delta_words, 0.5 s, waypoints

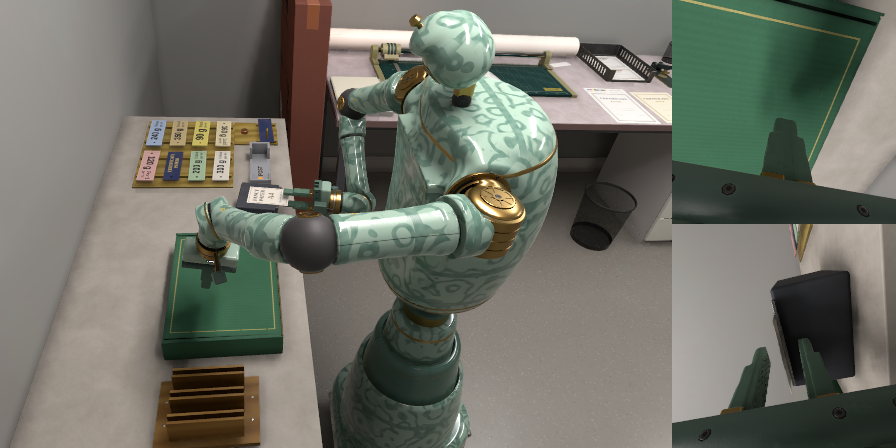R -58 929 1233, -100 -1 2, -1 100 1, 30. L -210 877 836, -18 97 13, -98 -17 -11, 0. Base. Camera 1823, 6 63 77, 100 -9 0

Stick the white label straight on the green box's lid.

R right 0 tipaway 0 close 30 L right 0
